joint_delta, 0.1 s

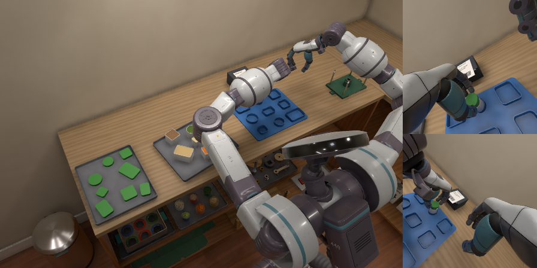R joints 124 78 -63 101 90 -77 7, 721 -491 191, 0 0 -100, 96 29 0, 42, tips 21 26 153, 34 89 154, 9 89 154. L joints 134 -2 -88 81 61 -89 84, 769 -300 86, 0 0 -100, -100 -1 0, 34, tips 21 -28 153, 34 -83 154, 9 -82 154. Torso joints 274. Base. Camera -148 640 1248, 55 -35 -76, -55 -84 -1

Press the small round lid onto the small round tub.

R500500500500500500500501t500500500m500500500 L490499494502492504500485t501493499i499504499m500502499 B500500500
